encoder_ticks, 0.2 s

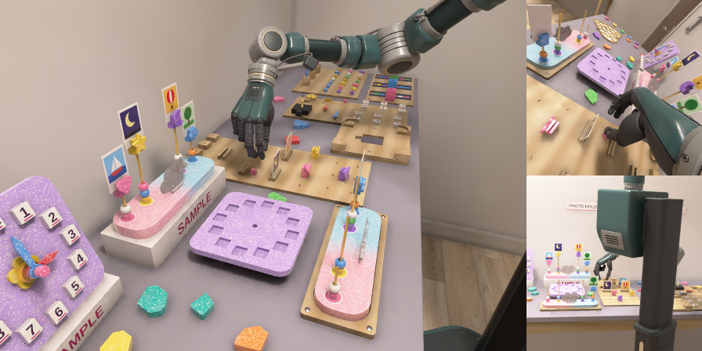R joints 17 45 -11 85 78 -75 -53, 510 -294 901, -4 5 -100, 56 83 2, 23, tips 15 27 125, 24 65 125, 7 66 125, -10 40 66, -21 39 60. Torso joints 801. Base. Camera 669 381 1255, -20 -83 -52, -97 23 1
2242,2559,1928,3017,2938,1191,1440,23,15,27,125,24,65,125,7,66,125,-10,40,66,-21,39,60,801,0,0,2048

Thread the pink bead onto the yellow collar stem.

2295,2547,1901,2929,2962,1150,1331,23,15,27,124,24,65,125,7,66,125,-10,40,66,-21,39,59,801,0,0,2048
